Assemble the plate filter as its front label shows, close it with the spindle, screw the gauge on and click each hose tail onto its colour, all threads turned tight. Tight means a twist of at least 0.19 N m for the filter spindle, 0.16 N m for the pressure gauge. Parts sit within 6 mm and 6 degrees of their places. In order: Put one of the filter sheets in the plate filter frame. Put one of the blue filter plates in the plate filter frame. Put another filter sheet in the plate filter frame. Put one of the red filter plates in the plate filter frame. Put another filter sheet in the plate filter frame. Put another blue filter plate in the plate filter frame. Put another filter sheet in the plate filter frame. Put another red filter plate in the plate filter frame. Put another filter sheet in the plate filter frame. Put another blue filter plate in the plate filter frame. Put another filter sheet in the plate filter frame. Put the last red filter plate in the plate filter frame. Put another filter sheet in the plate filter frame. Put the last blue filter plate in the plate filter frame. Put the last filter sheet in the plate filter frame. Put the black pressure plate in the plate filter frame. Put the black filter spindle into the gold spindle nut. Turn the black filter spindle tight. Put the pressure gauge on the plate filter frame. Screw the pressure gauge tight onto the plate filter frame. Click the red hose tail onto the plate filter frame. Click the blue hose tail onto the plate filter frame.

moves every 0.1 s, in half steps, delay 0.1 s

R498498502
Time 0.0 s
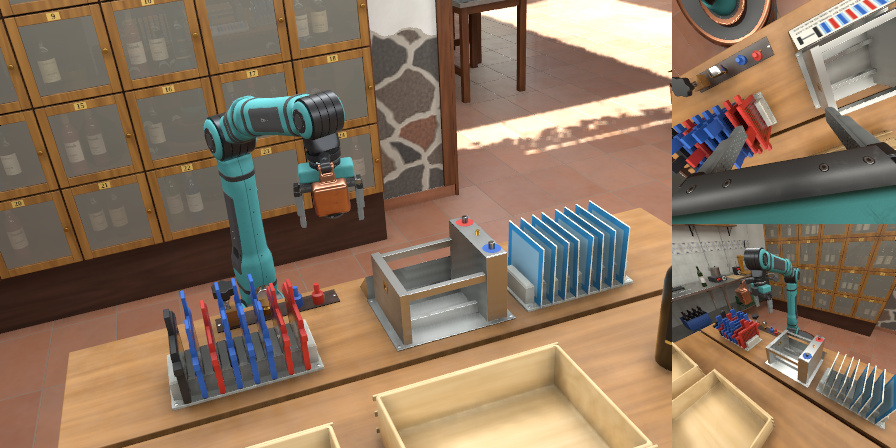C527 R475662568500600500600500506110

E498509
E495530
E491552
E490561
E492548
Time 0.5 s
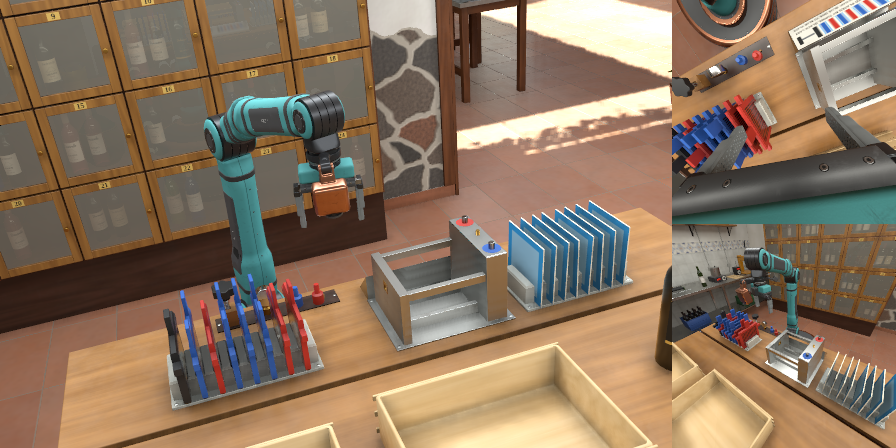C527 R475662567500600500600500507110

hold
hold
hold
hold
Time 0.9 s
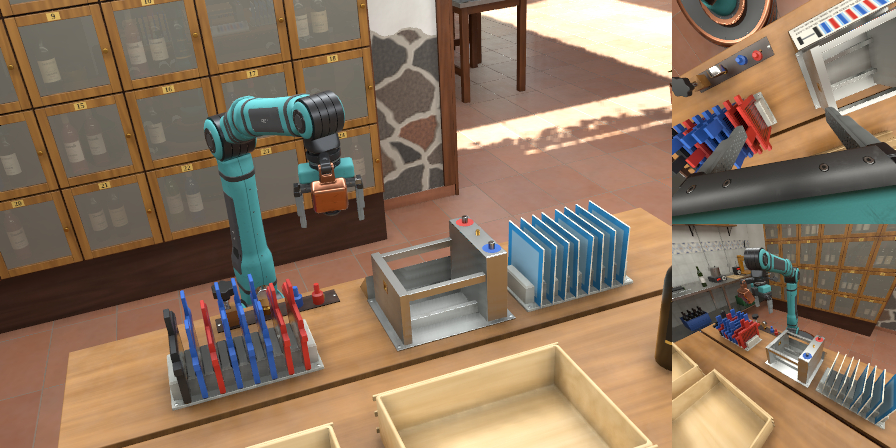C527 R475662567500600500600500507110

hold
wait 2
B502507500
B506521500
B510538500
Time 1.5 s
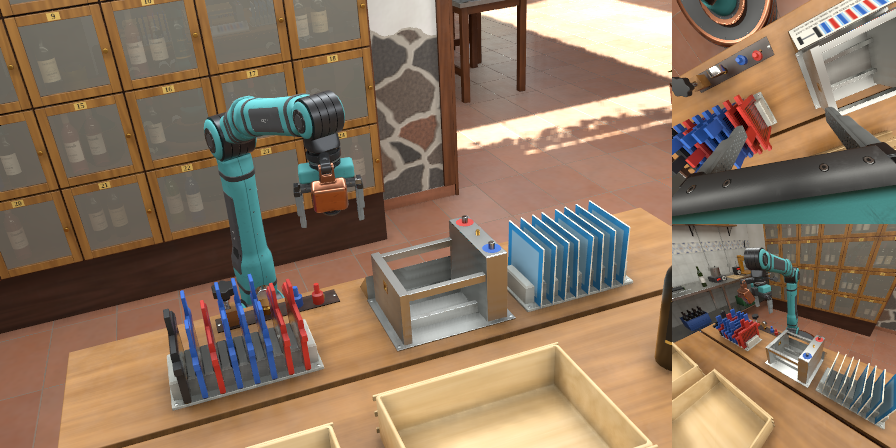C527 R475662567500600500600500507110

B513550500
B515555500
B515554499
B513547499
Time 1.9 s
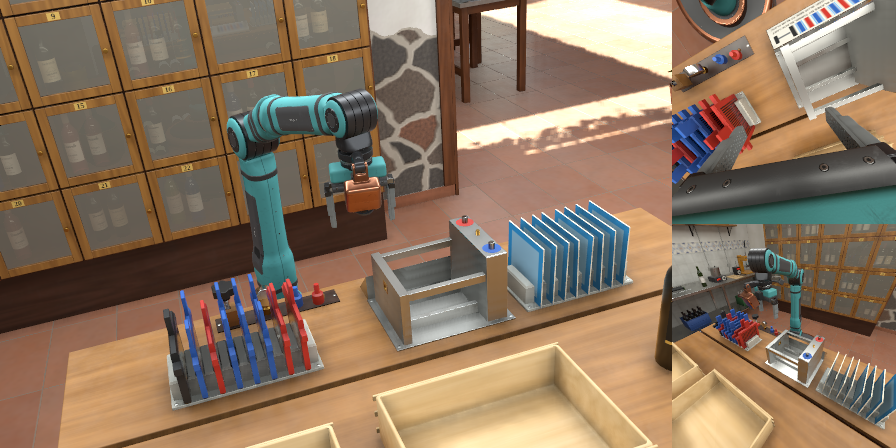C527 R491663564500600500600500507110

B509535500
B505519501
hold
hold
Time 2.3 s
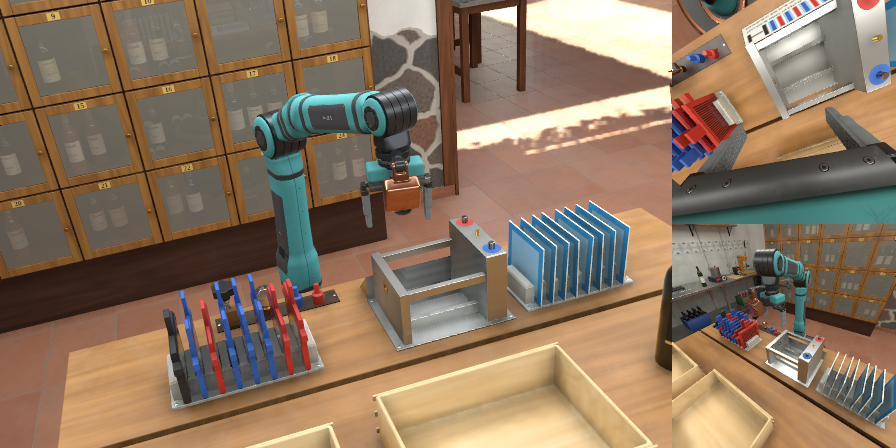C527 R510663560500600500600500507110

hold
hold
hold
hold
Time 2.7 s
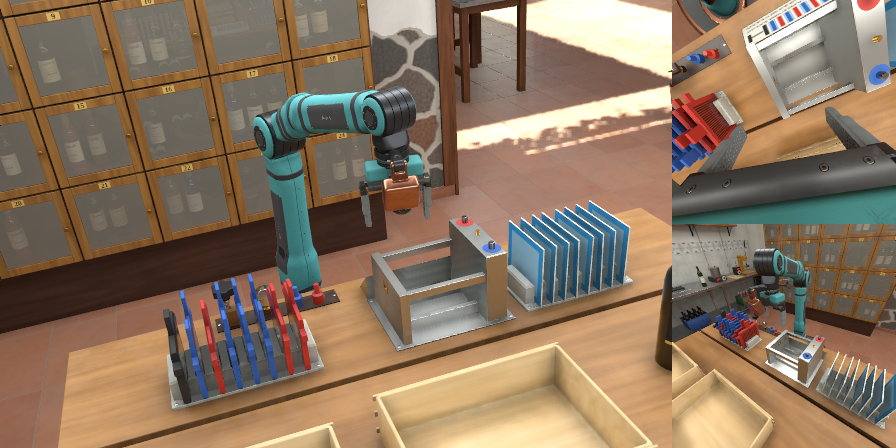C527 R509662561500600500600500506110

hold
R511498513500498500460
R526500526500496500460
R549500545500494500460
R566500559500492500460
